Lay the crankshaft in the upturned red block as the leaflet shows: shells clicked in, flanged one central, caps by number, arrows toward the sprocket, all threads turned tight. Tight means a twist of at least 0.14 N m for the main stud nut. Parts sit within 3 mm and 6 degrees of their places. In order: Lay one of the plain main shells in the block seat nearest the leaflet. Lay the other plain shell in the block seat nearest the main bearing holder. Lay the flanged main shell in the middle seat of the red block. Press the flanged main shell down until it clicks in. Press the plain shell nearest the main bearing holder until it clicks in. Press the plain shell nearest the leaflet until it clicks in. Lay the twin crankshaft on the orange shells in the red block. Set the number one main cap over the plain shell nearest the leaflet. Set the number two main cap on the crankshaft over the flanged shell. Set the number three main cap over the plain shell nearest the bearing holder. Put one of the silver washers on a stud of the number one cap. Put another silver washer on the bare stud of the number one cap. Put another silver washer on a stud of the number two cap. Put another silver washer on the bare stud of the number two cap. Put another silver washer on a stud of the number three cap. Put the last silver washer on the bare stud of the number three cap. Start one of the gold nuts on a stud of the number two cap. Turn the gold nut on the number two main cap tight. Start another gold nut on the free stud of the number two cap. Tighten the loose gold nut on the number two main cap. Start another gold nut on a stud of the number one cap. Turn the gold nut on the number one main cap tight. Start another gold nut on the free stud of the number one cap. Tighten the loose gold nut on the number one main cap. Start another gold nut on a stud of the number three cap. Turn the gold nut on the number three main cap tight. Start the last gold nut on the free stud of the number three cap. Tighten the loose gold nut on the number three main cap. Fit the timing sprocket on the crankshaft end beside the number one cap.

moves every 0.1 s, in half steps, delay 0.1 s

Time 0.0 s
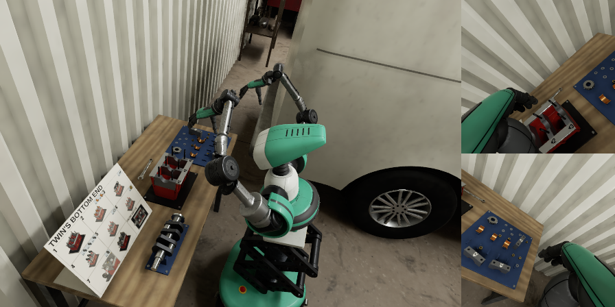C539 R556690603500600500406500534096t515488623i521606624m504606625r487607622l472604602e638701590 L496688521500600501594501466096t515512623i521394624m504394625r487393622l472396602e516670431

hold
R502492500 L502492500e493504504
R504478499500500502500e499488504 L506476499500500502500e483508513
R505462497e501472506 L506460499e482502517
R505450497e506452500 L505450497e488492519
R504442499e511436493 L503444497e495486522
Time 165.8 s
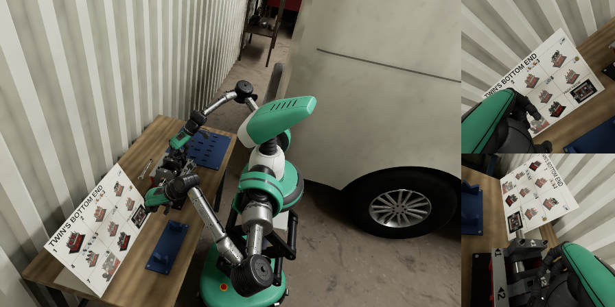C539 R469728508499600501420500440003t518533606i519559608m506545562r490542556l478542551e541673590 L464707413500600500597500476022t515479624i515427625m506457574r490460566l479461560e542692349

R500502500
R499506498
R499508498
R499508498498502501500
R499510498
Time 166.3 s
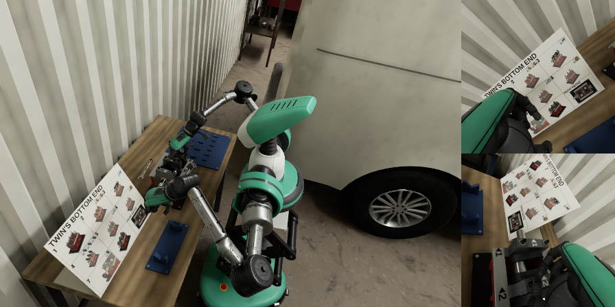C539 R469729508499600501420500440003t518533606i519559608m506545562r490542556l478542551e540673590 L464707413500600500597500476022t515479624i515427625m506457574r490460566l479461560e542692349

R502510499500500500500
R500510500
R500510500
R500510500
R500510500
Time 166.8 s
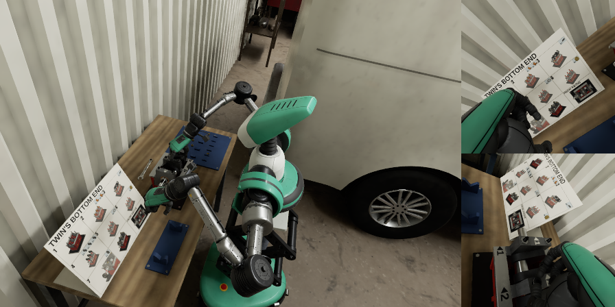C539 R469732508499600500420499440003t518533606i519559608m506545562r490542556l478542551e540674590 L464707413500600500597500476022t515479624i515427625m506457574r490460566l479461560e542692349

R500510500
R500510500
R500506500t501504498r500501500
R500500500
hold
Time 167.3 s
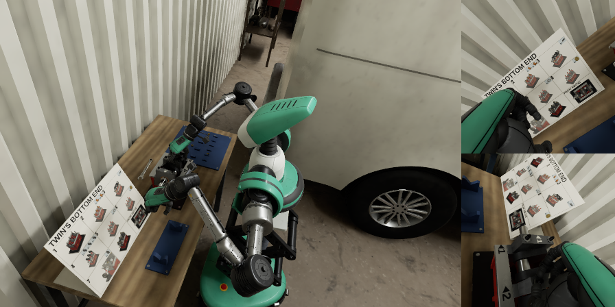C539 R469734508499600500420499440003t518533606i519559608m506545562r490543556l478542551e539675590 L464707413500600500597500476022t515479624i515427625m506457574r490460566l479461560e542691349

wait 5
Rt500502499i500498499
Rt500499500i500501500
R500496500
R501478502t500498500i500502500
R501460511t500496500i500505500m500499503r500499502l500499502
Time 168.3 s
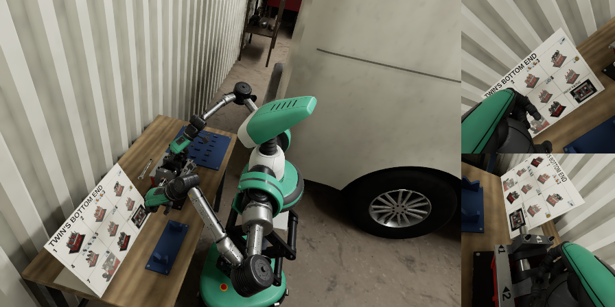C539 R469734508499600500420499440004t518532606i519559608m506545562r490543556l478542551e539675590 L464707413500600500597500476022t515479624i515427625m506457574r490460566l479461560e542692349

R498458543500504500500t499498500i499505500m500499506r500499504l500499503
R496466577500510500500i499503500m500500507r500497505l501498506
R496474604500512500500m500500506r500498506l501499503
R495480620500514500500m500500506r500500504e568518532
R493488625500514500500m500500502r500501504l500500502e566518527
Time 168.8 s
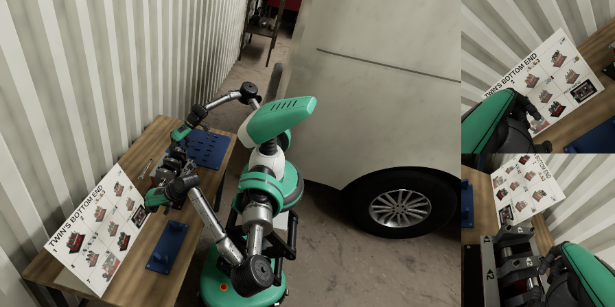C539 R468725523498600500417499445009t518530606i518564608m506544570r490540561l478540556e550677596 L464707413500600500597500476022t515479624i515427625m506457574r490460566l479461560e542692349

R495496624502514499500m500500502r500500502
R494510622501516497500m500500502r500500502
R493524621501516497500m500500502r500499501l500500502
R494538618500514500500
R494550613501514502500
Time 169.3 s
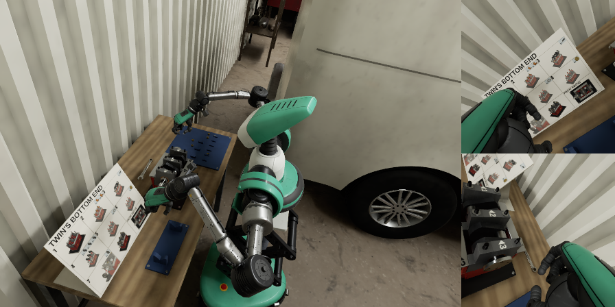C539 R467726557500600500410500457009t517530606i518564608m506543574r490541565l478540558e565684601 L464707413500600500597500476022t515479624i515427625m506457574r490460566l479461560e542691349

R495558611502516499500l501499501
R494562609502516499500e518512505
R495564606500514500500
R493564607501514502500
R496566608503514501500
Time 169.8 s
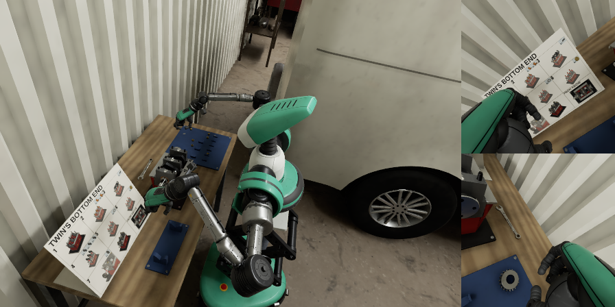C539 R465742587500600500405500470009t517530606i518564608m506544574r490540566l479539560e571689603 L464707413499600500597500476022t515479624i515427625m506457574r490460566l479461560e542691349

R496564608502516499500
R493562607500516500500
R493562603501514502500
R494566587503512501500e464512495
R498568565503510501500
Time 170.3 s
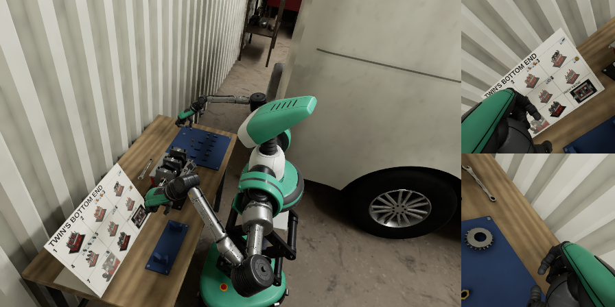C539 R464759617500600499401500483009t517530606i518564608m506544574r490540566l479539560e566694602 L464707413500600500597500476022t515479624i515427625m506457574r490460566l479461560e542691349

R497558537
R498548514
R499526503
hold
hold
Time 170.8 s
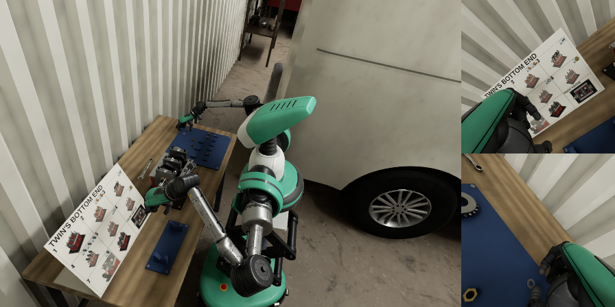C539 R463774626500600500401500488009t517530606i518564608m506544574r490540566l479539560e560698601 L464707413500600500597500476022t515479624i515427625m506457574r490460566l479461560e542692349

hold
hold
R499512498
R498526496
R498528496499500498500
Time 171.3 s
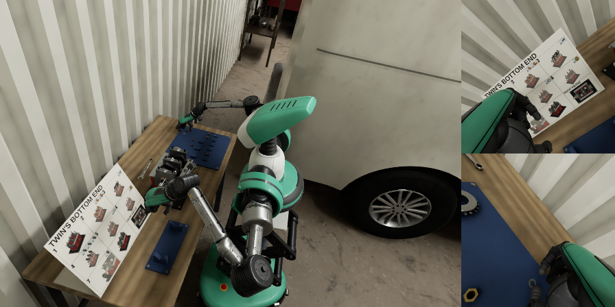C539 R463776626499600501401500488009t517530606i518564608m506544574r490540566l479539560e559698601 L464707413500600500597500476022t515479624i515427625m506457574r490460566l479461560e542692349

R500520500
R500510500
hold
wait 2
Rt500503500i500498501
Rt500505500i500496501
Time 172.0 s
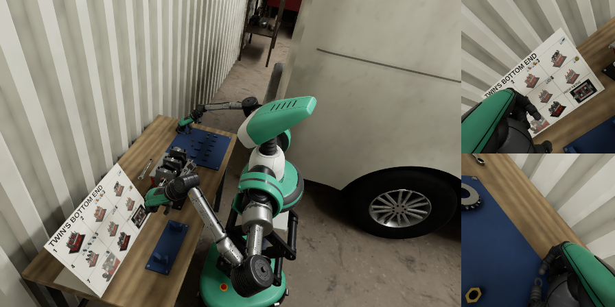C539 R463779626500600500401500488009t517530606i518564607m506544574r490540566l479539560e558700600 L464707413500600500597500476022t515479624i515427625m506457574r490460566l479461560e542692349

hold
Ri500495500
Ri501495500
Rt500497500i500499500
Rt500501498i500498499m500500499r500501499l500500499
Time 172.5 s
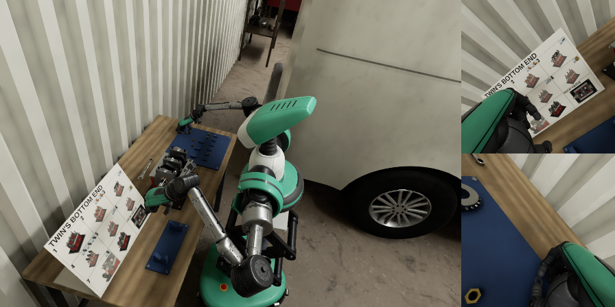C539 R462779626500600500401500488003t517534607i518560608m506544574r490540566l479539560e558700600 L464707413500600500597500476022t515479624i515427625m506457574r490460566l479461560e542692349

Rt501503497i501497498m500500497r500500497l500500497
Rt501505498i501495498
R502490499m500500497r500500497l501500497
R502474499m500500497r500500497l501501497
R499450494t500504498m500500497
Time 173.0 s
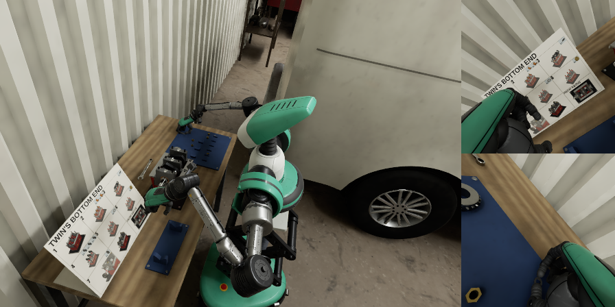C539 R463779626500600500401500488003t518533606i519559607m506544571r491540563l479539557e558700600 L464707413500600500597500476022t515479624i515427625m506457574r490460566l479461560e542692349

R499434485m500500497r499500497l500500498e520470506
R496426460m500500497r499500497l500500498e525466506
R496426431e534472506
R496428407m500500497r500501498l500501498e531476505
R495430396e526478503
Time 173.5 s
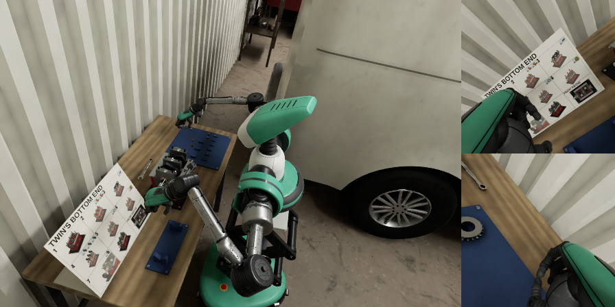C539 R462763619500600500401500488003t518533607i519559608m506544567r490540559l479540553e565693602 L464707413500600500597500476022t515479624i515427625m506457574r490460566l479461560e542692349

R493430392e518480500
R494432390m500501498r500501499l500501499e504482500
R494430390e495478498
R494430390
R493430392r500501499
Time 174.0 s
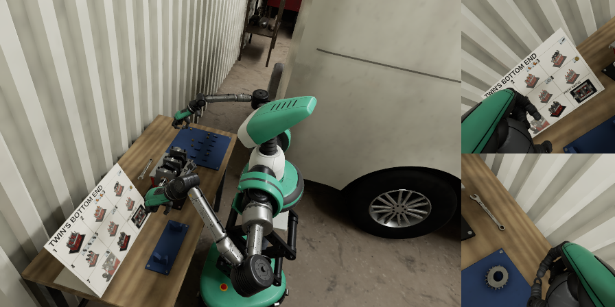C539 R461744591500600501401500488003t518533607i519559608m506544563r490541557l478541552e568687602 L464707413500600500597500476022t515479624i515427625m506457574r490460566l479461560e542691349

R493432392
R494436390e463464487
R495442387500500500500e456456481
R495464385e450460477
R493484386e443466474
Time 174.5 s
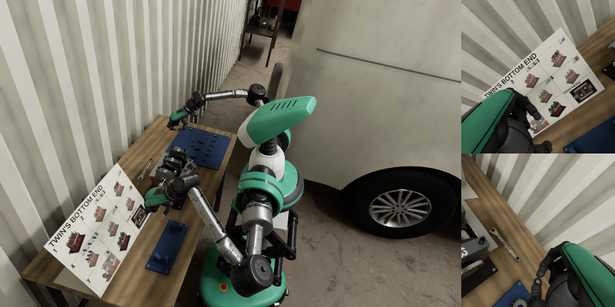C539 R459726561500600501401500488004t518533607i519559608m506545563r490542556l478542551e559679599 L464708413500600500597500476022t515479624i515427625m506457574r490460566l479461560e542692349

R494502399e445476473
R496512418e456482477
R498524448
R499528474
R502520490
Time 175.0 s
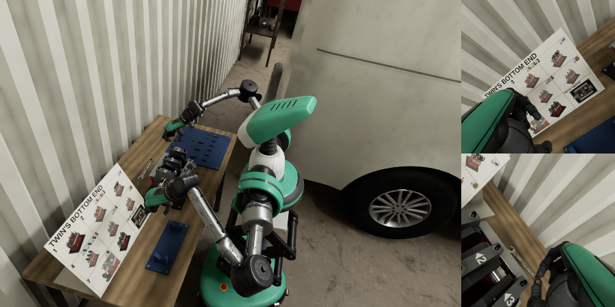C539 R458725534500600501401500488004t518533607i519559608m506545563r490542556l478542551e546672593 L464707413500600500597500476022t515479624i515427625m506457574r490460566l479461560e542691349

R501506497
hold
hold
hold
R500504500
R500508500
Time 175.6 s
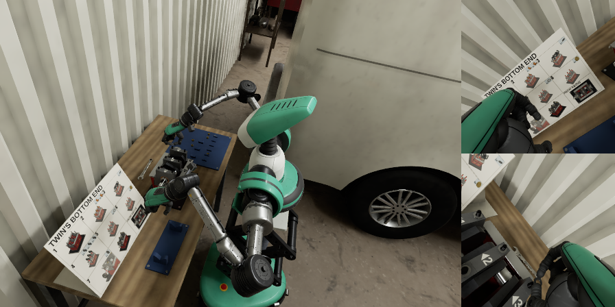C539 R458728532500600501401500488004t518533607i519559608m506545563r490542556l478542551e545673592 L464707413500600500597500476022t515479624i515427625m506457574r490460566l479461560e542691349

R502510499498500501500
R501510497
R500510500
R500510500
R500510500
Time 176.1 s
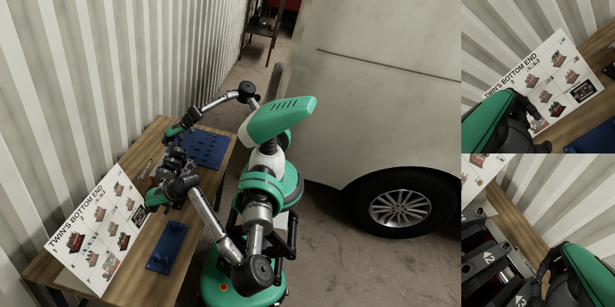C539 R458730532499600500401499488004t518533607i519559608m506545563r490542556l478542551e545674593 L464707413500600500597500476022t515479624i515427625m506457574r490460566l479461560e542691349

R500510500
R500510500
R500510500
R500510500
R500508500
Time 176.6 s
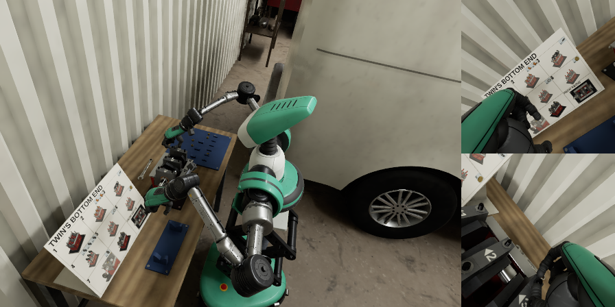C539 R458734532499600500401499488004t518533607i519559608m506545563r490542556l478542551e545675593 L464707413500600500597500476022t515479624i515427625m506457574r490460566l479461560e542691349

hold
R500500500
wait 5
Rt499502499i500498499
Rt500501500i500499500
Rt500499500i500501500
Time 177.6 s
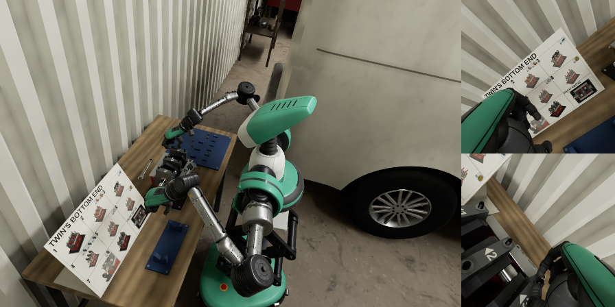C539 R457734532499600500401499488003t518533606i519559608m506545563r490542556l478542551e544676593 L464707413500600500597500476022t515479624i515427625m506457574r490460566l479461560e542691349

R501496502t500498500i500502500
R502478504t500497500i500503500
R504458509501498502500t500496500i499505500m500499503r500499502l500499501
R518452538500492500500m500499506r500499506l500499504
R533458571500488500500t500499500r500500505l500499503
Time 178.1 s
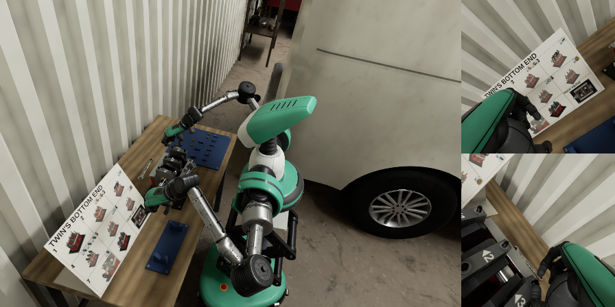C539 R458730533499600500401499488008t518530606i518562608m506544563r490542556l478541551e546675593 L464707413500600500597500476022t515479624i515427625m506457574r490460566l479461560e542691349

R545472596500484500500i500502500m500500506r500499503l501499505
R551490608502480499500i500501500m500500506r500500502l500500503
R550514611500478500500l500500503
R548538610499478498500r500500502l500500502
R547550608501478497500m500500501r500500502
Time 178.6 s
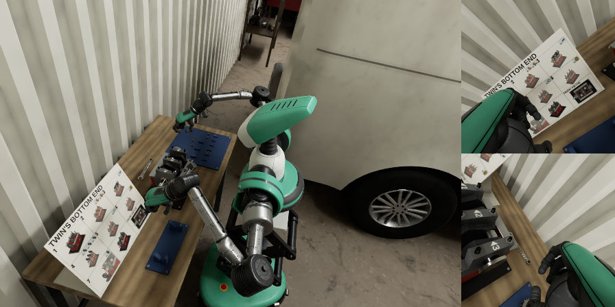C539 R470725558498600501404498472010t518529606i518565608m506543573r490541562l478540557e569684602 L464707413500600500597500476022t515479624i515427625m506457574r490460566l479461560e542691349

R548556606502478499500
R547558604500480500500r500500502l500499501
R547556604500480500500
R547556604502478499500
R547558604502478499500r500500501l501500501
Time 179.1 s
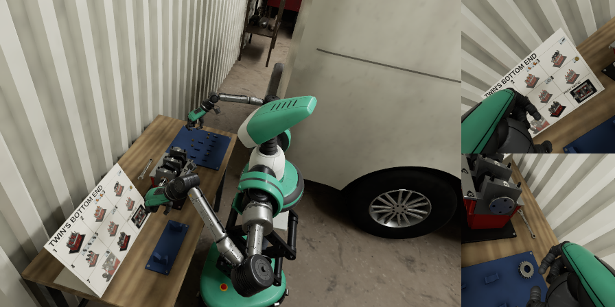C539 R483740587499600500411499454010t518529606i518565608m506543574r490541565l478539559e587694602 L464707413500600500597500476022t515479624i515427625m506457574r490460566l479461560e542691349

R547558604502480499500
R548558606502480499500
R548558606502478499500
R546558602502478499500
R538560586502482499500
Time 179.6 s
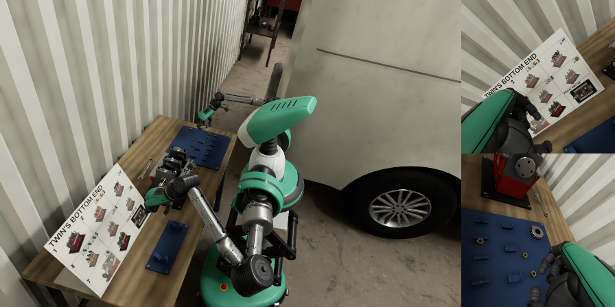C539 R496756616499600500422499437010t518529606i518565608m506543574r490541566l479539560e589696602 L464707413500600500597500476022t515479624i515427625m506457574r490460566l479461560e542691349

R529564566503488501500
R516558539503492501500
R508548516
R502526504
R502508499
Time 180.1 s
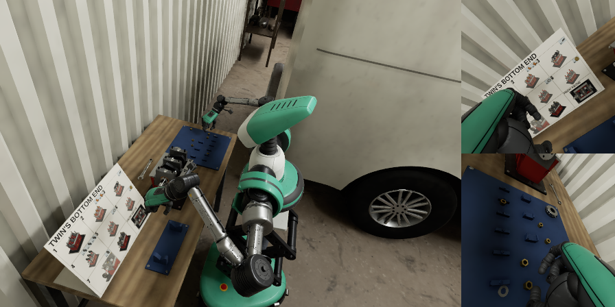C539 R502770631498600500430499429010t518529606i518565608m506543574r490541566l479539560e580697603 L464707413500600500597500476022t515479624i515427625m506457574r490460566l479461560e542691349

R502500499
hold
R500502500
R500514500499498498500
R500526500
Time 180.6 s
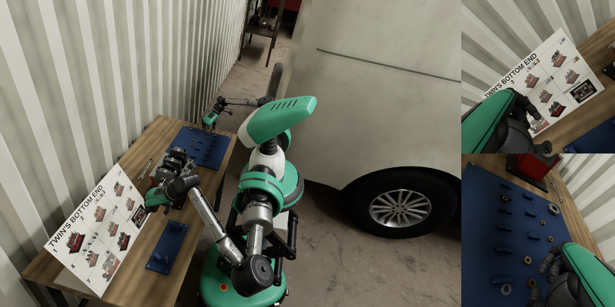C539 R503773631498600501430500429010t518529606i518565608m506543574r490541566l479539560e580697603 L464707413500600500597500476022t515479624i515427625m506457574r490460566l479461560e542691349

R500528500499498498500
R500524500
R500512500
hold
hold
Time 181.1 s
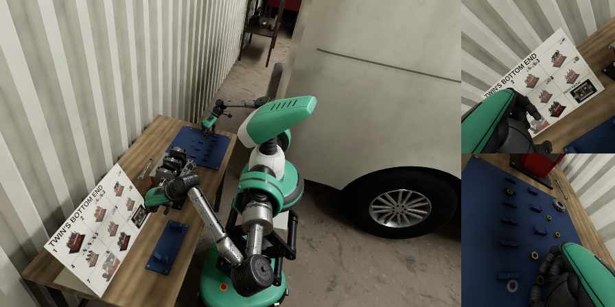C539 R503779631500600500431500428010t518529606i518565607m506543574r490541566l479539560e576698603 L464707413500600500597500476022t515479624i515427625m506457574r490460566l479461560e542691349

Rt500505500i501496501
hold
Ri500495500
R500502500i500495500
Rt500501500i500495500
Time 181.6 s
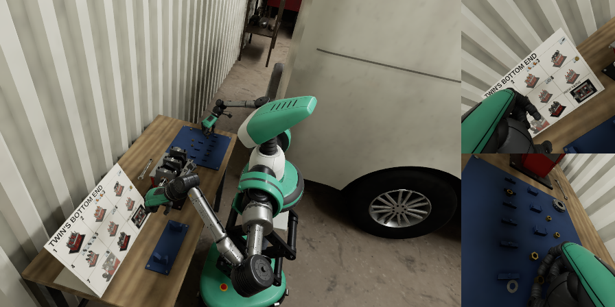C539 R503779631500600500431500428003t518534607i518561608m506543574r490541566l479539560e576698603 L464707413500600500597500476022t515479624i515427625m506457574r490460566l479461560e542691349

R500500500t500497500i500499500
R501492502t500500499i500499499m500500499r500500499l500500499
R501480502t500503498i500498498m500500497r500500497l500500497
R499464498
R498462496500502500500t500504498i501495498m500500497r500500497l501500497
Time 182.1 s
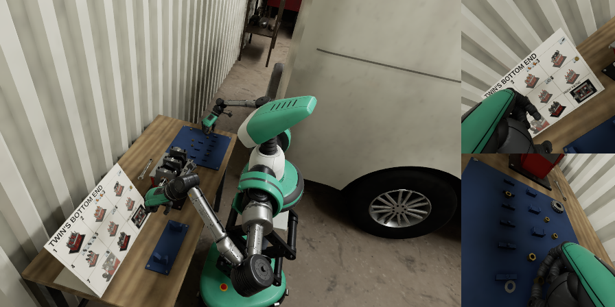C539 R503776631500600500431500428003t518533606i518559607m506543572r490541564l479539558e577698603 L464707413500600500597500476022t515479624i515427625m506457574r490460566l479461560e542691349

R499492498t500503499m500500497r499500497l501501497
R499526498m500500497
R499536498m500500497r500500497l500500498
R499526498m500500497r500501497l500500498
R500514500501502502500m500500497l500500498
